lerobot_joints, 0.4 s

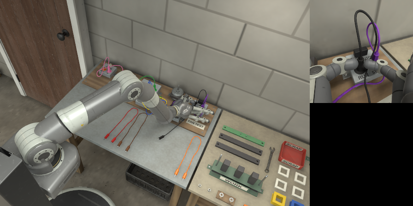R joints 26 73 -1 80 10 -51 106, 826 -375 74, 85 -39 -34, -41 -91 0, 10, tips 0 -19 158, 30 116 165, 0 15 159, -30 118 163. Torso joints 844. Base. Camera -219 -559 1289, 59 25 -77, 46 -89 6
{"j1.pos": 25.9, "j2.pos": 73.3, "j3.pos": -1.2, "j4.pos": 80.2, "j5.pos": 10.2, "j6.pos": -50.5, "j7.pos": 105.9, "grip.pos": 7, "thumb_x.pos": 0.0, "thumb_y.pos": -18.8, "thumb_z.pos": 158.0, "index_x.pos": 30.3, "index_y.pos": 115.9, "index_z.pos": 164.6, "middle_x.pos": 0.0, "middle_y.pos": 14.9, "middle_z.pos": 159.3, "ring_x.pos": -30.3, "ring_y.pos": 117.8, "ring_z.pos": 162.9, "t1.pos": 843.8, "forward.pos": 0.0, "left.pos": 0.0, "turn_left.pos": 0.0}

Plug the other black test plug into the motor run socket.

{"j1.pos": 25.4, "j2.pos": 69.9, "j3.pos": -1.9, "j4.pos": 85.1, "j5.pos": 10.8, "j6.pos": -52.5, "j7.pos": 107.1, "grip.pos": 11, "thumb_x.pos": 0.0, "thumb_y.pos": -21.6, "thumb_z.pos": 158.0, "index_x.pos": 30.3, "index_y.pos": 124.6, "index_z.pos": 156.4, "middle_x.pos": 0.0, "middle_y.pos": 19.6, "middle_z.pos": 159.5, "ring_x.pos": -30.3, "ring_y.pos": 125.3, "ring_z.pos": 156.5, "t1.pos": 844.0, "forward.pos": 0.1, "left.pos": 0.0, "turn_left.pos": 0.0}
